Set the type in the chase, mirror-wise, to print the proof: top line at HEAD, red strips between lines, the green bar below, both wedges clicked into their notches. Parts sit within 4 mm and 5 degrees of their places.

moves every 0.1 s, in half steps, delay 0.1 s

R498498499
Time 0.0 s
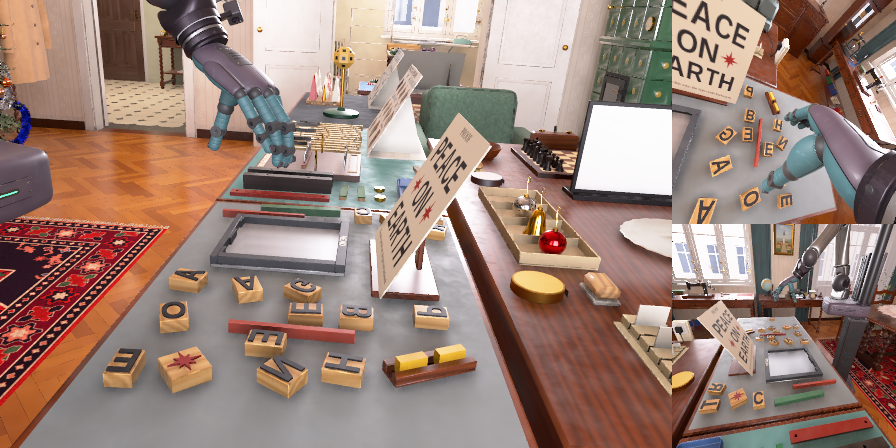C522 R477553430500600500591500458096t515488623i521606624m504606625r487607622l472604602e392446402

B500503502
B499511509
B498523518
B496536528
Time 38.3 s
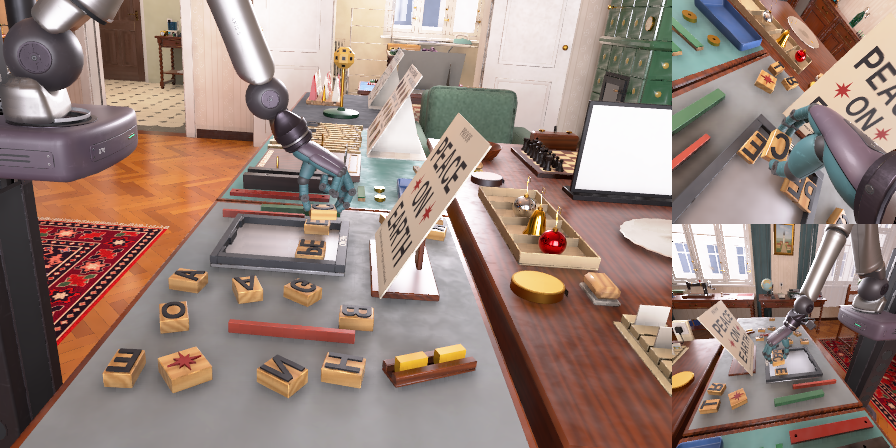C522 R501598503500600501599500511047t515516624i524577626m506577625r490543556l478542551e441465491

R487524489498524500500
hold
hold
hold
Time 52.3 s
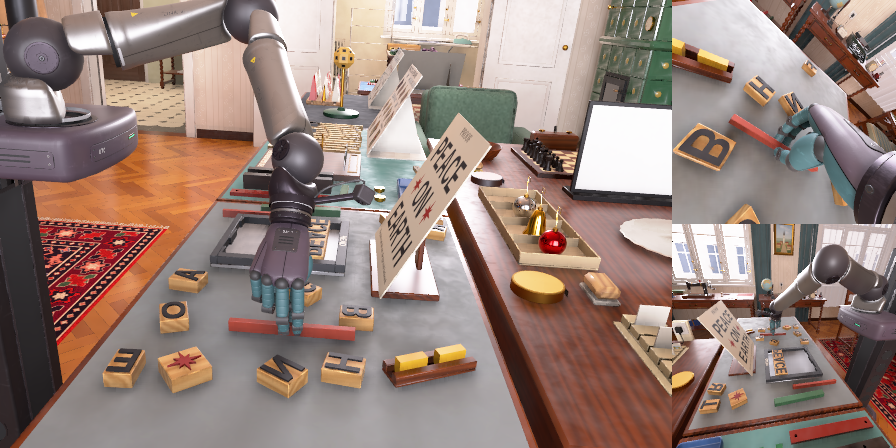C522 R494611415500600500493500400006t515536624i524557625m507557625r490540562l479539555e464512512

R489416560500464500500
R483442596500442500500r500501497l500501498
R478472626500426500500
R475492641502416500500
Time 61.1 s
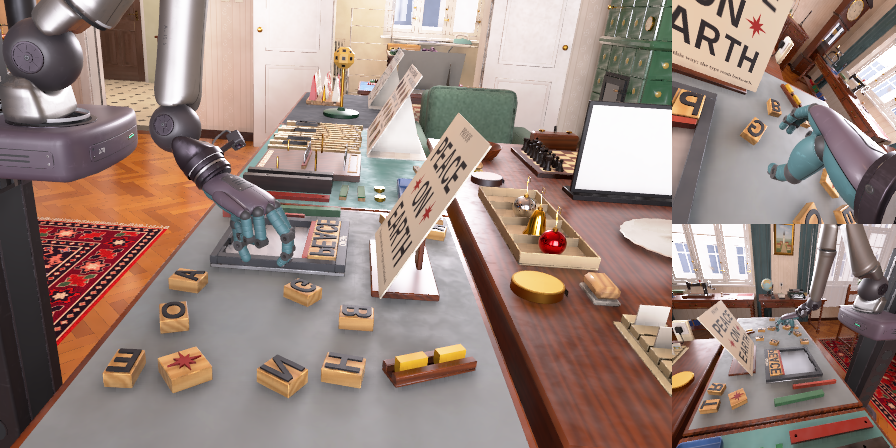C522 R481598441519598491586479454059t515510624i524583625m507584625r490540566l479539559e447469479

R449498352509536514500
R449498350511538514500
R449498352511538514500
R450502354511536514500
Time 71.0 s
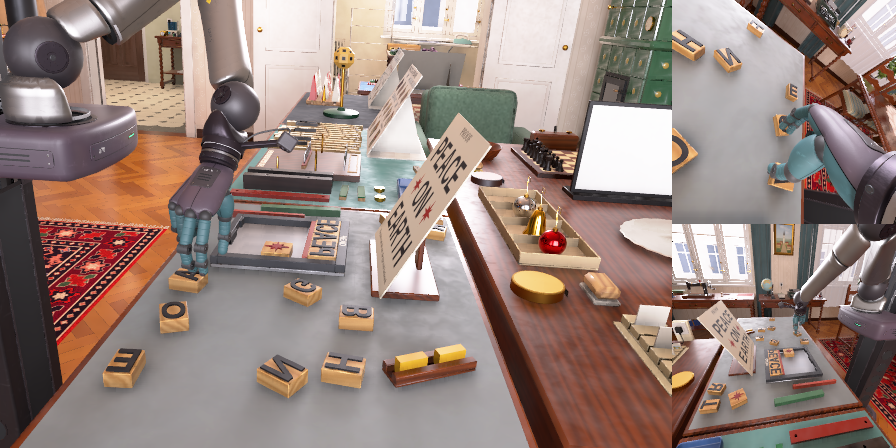C522 R459598435499600502477501403059t515510625i524584626m506584625r490540566l478539559e444487526

R444504402498406499500e521412280
R459520429497428497500e526462319
R476540458499452496500e537510378
R491540486e536530436
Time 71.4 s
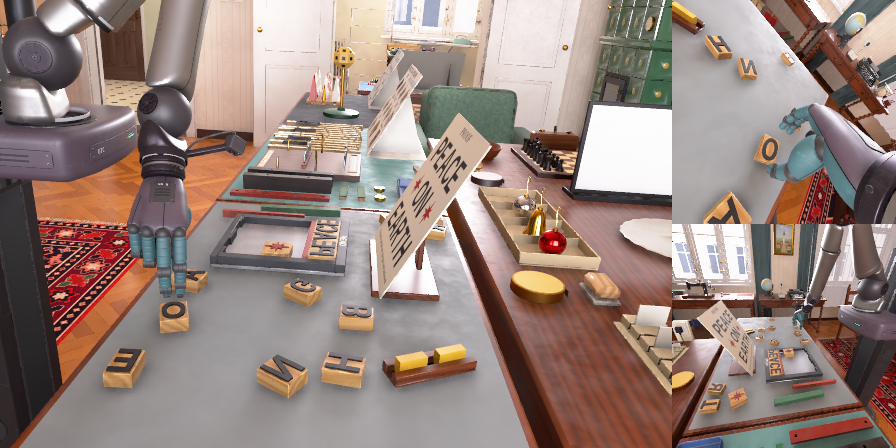C522 R451599421499600500524500403059t515510625i524584626m506584625r490540566l478539559e448473495

R495526495e524524472
Re510510489
hold
hold
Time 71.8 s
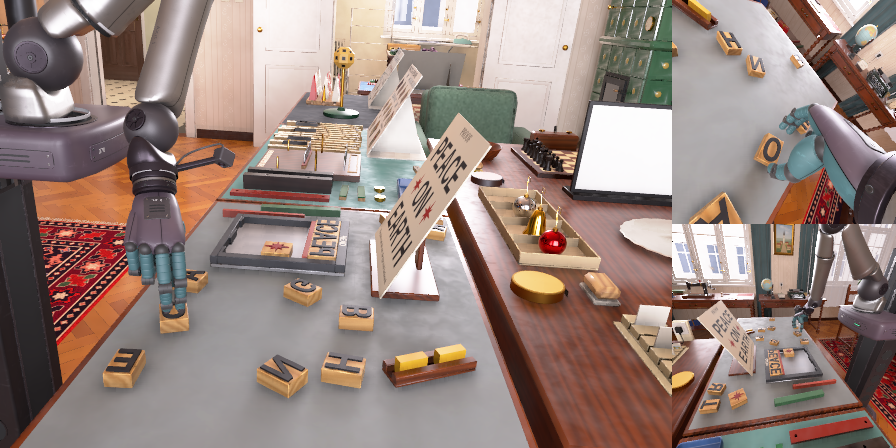C522 R451604420500600500531500405059t515510625i524584626m506584625r490540566l478539559e453476487

hold
R498514500
R498528500
R500540500
R500540500500498500500t500505500i500495500m500495500
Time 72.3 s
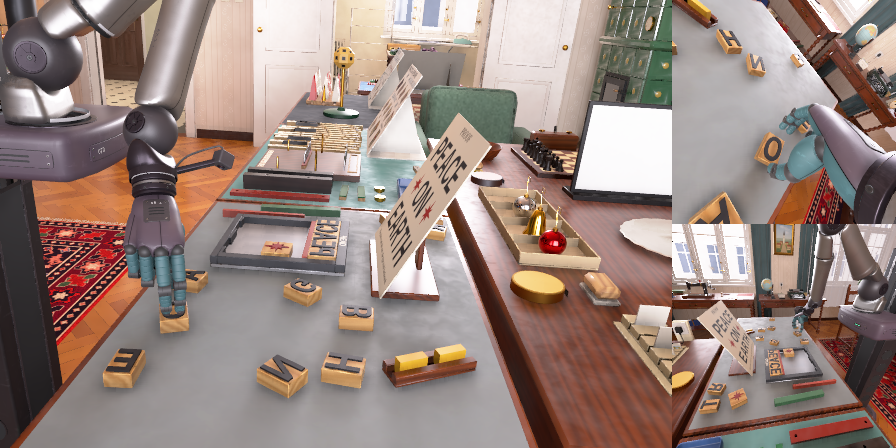C522 R450605420500600500531500405059t515510625i524584626m506584625r490540566l478539559e454478487

R500528500
R498516500i500495500m500495500
Rt500504500i500495500m500495500
Rt500500499i500499500m500499500
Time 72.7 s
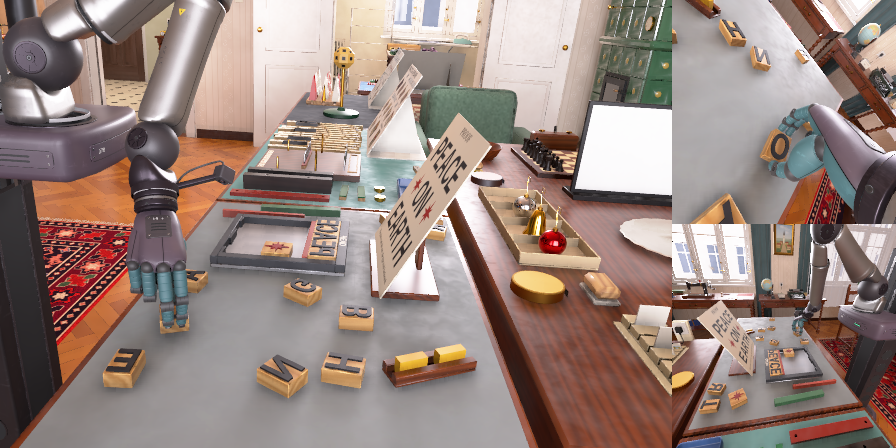C522 R451610420500600500531500405050t515514625i524579626m506579625r490540566l478539559e458483486

Rt500505499i499498499m500498499r500500499
Rt501510499i499497499m500497499r500500497l501500497
Rt501512499i499495500m500495499
Ri500495500r500500497
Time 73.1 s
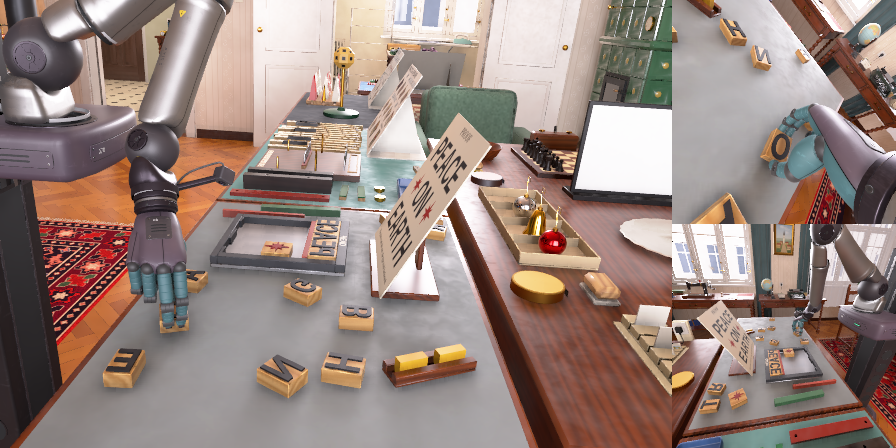C522 R451611420500600500532500405047t515516624i523578625m506578625r490540564l479539558e458484486

R498486499t500511499i500493500m500494499r500500497l501501498
R498462499i500493499l501501498
R505438511500512500500r500500497l500500498
R516422535500532500500l500500498
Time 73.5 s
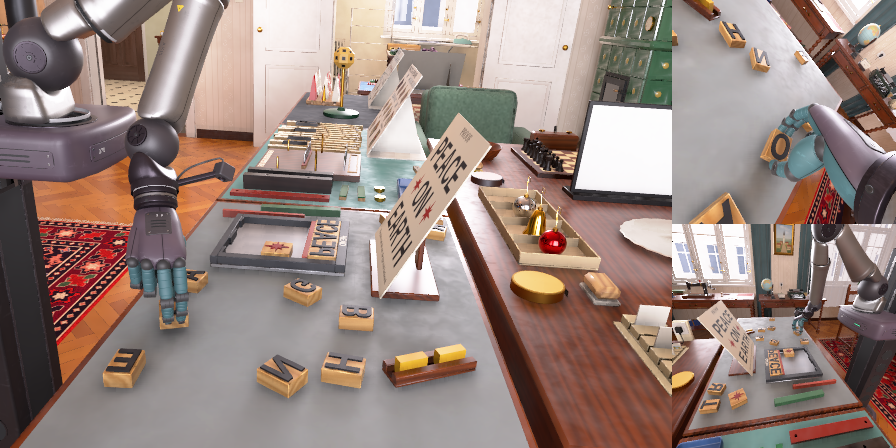C522 R451608420500600500531500405047t515515624i524577626m507577625r490540561l479540555e457482486

R529430565500554500500t501512498i499495499r500501497l500500498
R540454591502574500500
R550478608502586500500r500501498l500501498e446574718
R556492618501594498500e451598694
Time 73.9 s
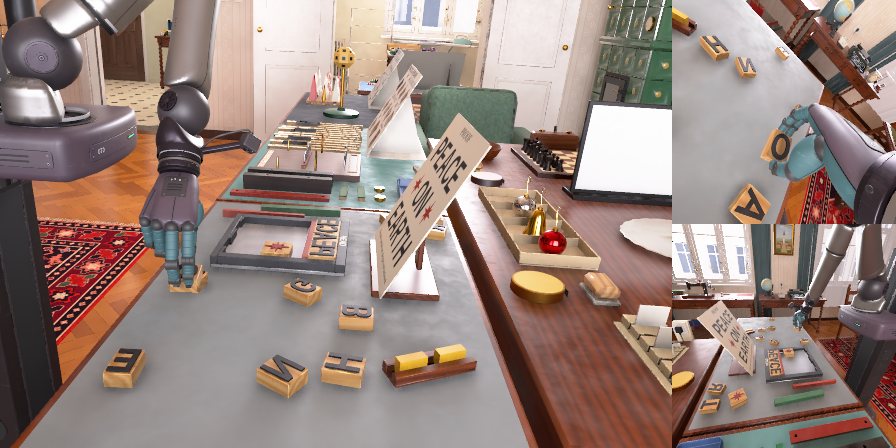C522 R455598429499600500503500400047t515516624i524577625m507577625r490541558l479540553e447476507

R558496624500598498500e458600654
R558498626500600500500r500501499l500501499
R556498627500602500500
R556500625500602502500
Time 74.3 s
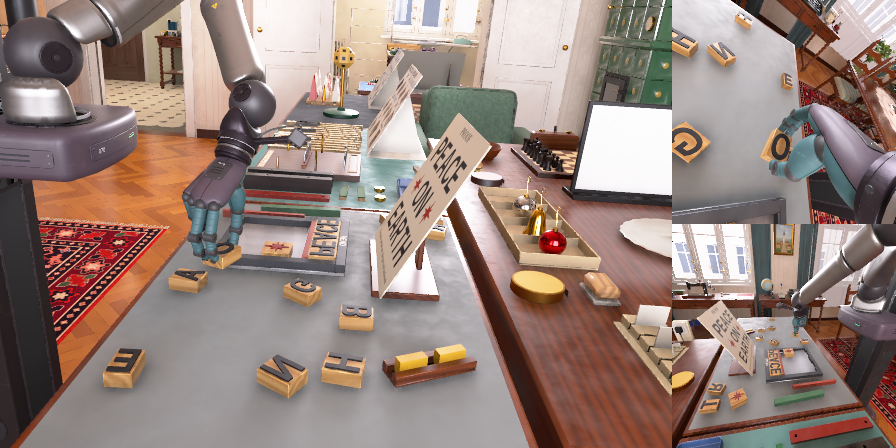C522 R464597449501600500452500412047t515516624i523577625m507577625r490542556l478541551e440490534

R555500623500604502500m499494499r499502499
R555500623502604501500
R555500621502602501500
R555500621502602501500
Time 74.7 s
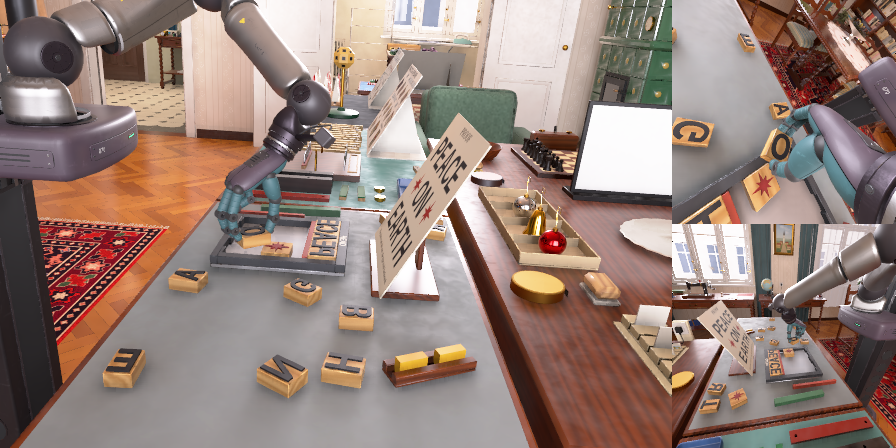C522 R473597468501600499413500451047t515516624i523577625m506577625r490543555l478542551e442499538

R550504609502592501500
R538518584502572501500e530530481
R525526554502548501500
R511524528502526501500
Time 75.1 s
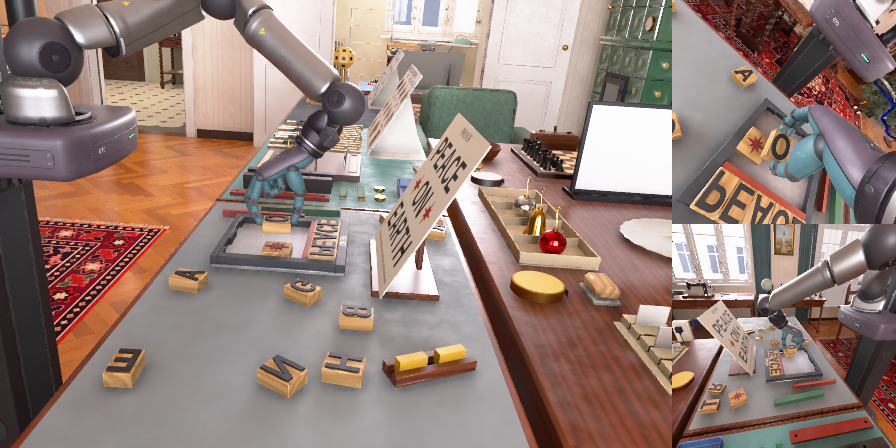C522 R481598485500600499400500496047t515516624i523577625m506577625r490543555l478542551e447503535

hold
hold
hold
hold
R500506500501500498500
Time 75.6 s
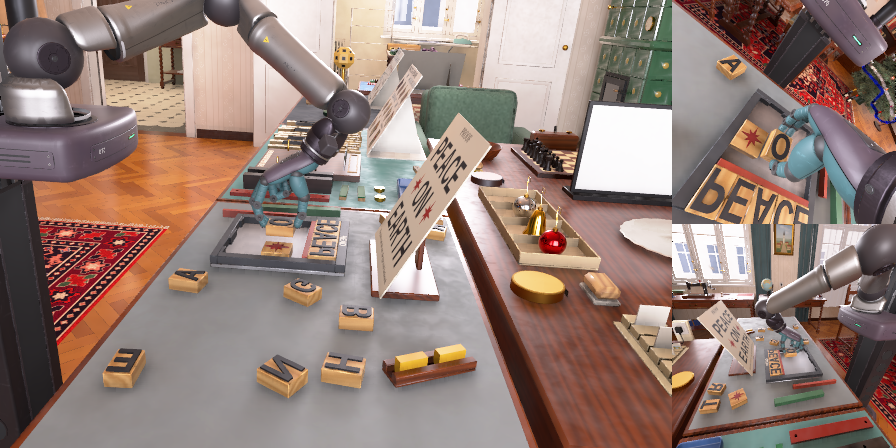C522 R482601487499600500400499504047t515516624i523577625m506577625r490543555l478542551e449506534

R499512502
R499522502
R499530502502500500500
R498534500
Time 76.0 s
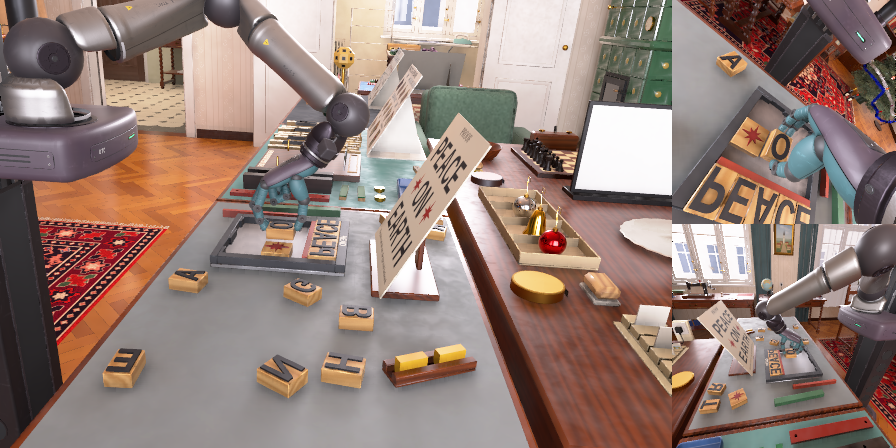C522 R482603488500600501400500504047t515516624i523577625m506577625r490543555l478542551e449506534

R498530499
R499522494
R498514492t501509499i500496500m500496499
Rt500503500i500499500m500498500
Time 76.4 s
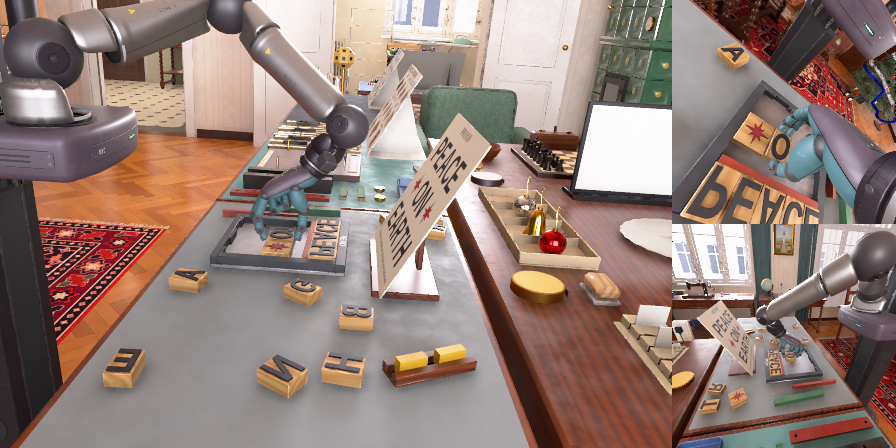C522 R482608488500600501400500504047t515516624i523577625m506577625r490543555l478542551e450509533

R497504497t500499500i500501500m500501500
Rt500497500i500503500m500503500
Rt500496500i500504500m500504500
hold
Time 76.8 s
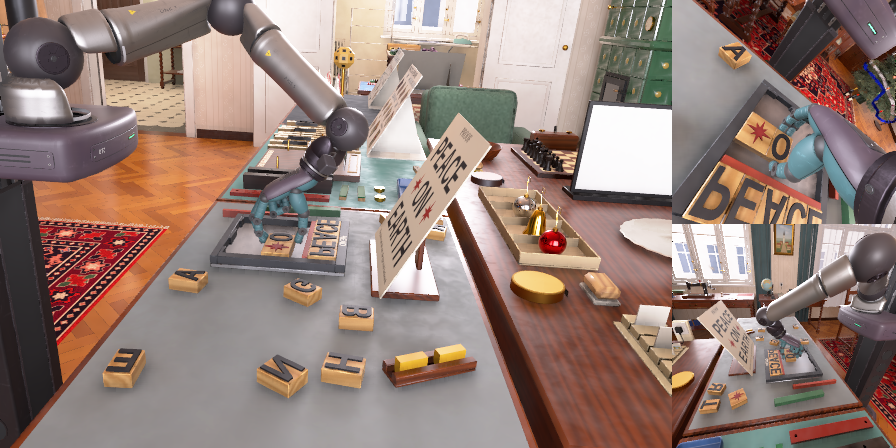C522 R482609487500600501400500504052t515513624i523580625m506580625r490543555l478542551e451510533

Rm500502500r500498502l500499502
Rr500499504l500499503
Rr500498507l501498506
R500486498l501499504
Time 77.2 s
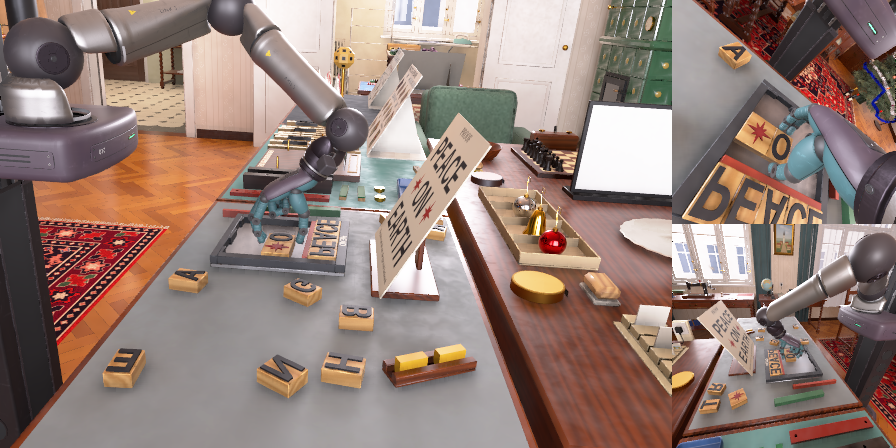C522 R482609487500600501400500504056t515511624i523582625m506582625r490542558l478541553e451510533

R500464498r500500504l500500503
R500442484500488500500t500499500i500502500m500502500r500500502l500500502
R502430456500468500500r500500502
R507440422500444500500r500500502l501500501e490476500
